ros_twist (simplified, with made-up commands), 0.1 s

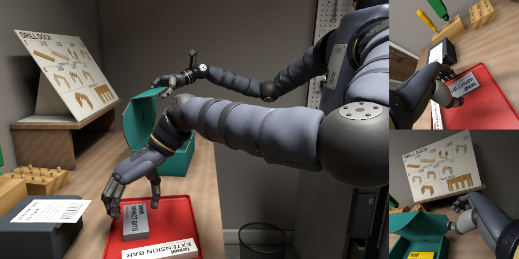R 688 -212 176, 21 80 -56, 98 -16 13, 31, tips 15 24 124, 21 70 125, 4 70 125, -12 70 121, -28 72 109. L 557 345 29, 0 0 -100, -91 -42 0, 60, tips 15 -9 124, 21 -84 125, 4 -84 125, -12 -85 122, -28 -88 109. Base. Camera 333 835 339, 19 -94 -27, -98 -20 0

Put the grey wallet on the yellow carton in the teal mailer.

right_twist: {linear: {x: 0.000, y: 0.000, z: 0.000}, angular: {x: 0.00, y: 0.00, z: 0.00}}
right_gripper: {position: 0.031}
right_thumb: {thumb_x: 0.000, thumb_y: 0.000, thumb_z: 0.000}
right_index: {index_x: 0.000, index_y: 0.000, index_z: 0.000}
right_middle: {middle_x: 0.000, middle_y: 0.000, middle_z: 0.000}
right_ring: {ring_x: 0.000, ring_y: 0.000, ring_z: 0.000}
right_little: {little_x: 0.000, little_y: 0.000, little_z: 0.000}
left_twist: {linear: {x: -0.004, y: 0.003, z: -0.073}, angular: {x: 0.00, y: 0.00, z: 0.00}}
left_gripper: {position: 0.060}
left_thumb: {thumb_x: 0.000, thumb_y: 0.000, thumb_z: 0.000}
left_index: {index_x: 0.000, index_y: 0.000, index_z: 0.000}
left_middle: {middle_x: 0.000, middle_y: 0.000, middle_z: 0.000}
left_ring: {ring_x: 0.000, ring_y: 0.000, ring_z: 0.000}
left_little: {little_x: 0.000, little_y: 0.000, little_z: 0.000}
cmd_vel: {linear: {x: 0.000, y: 0.000}, angular: {z: 0.00}}
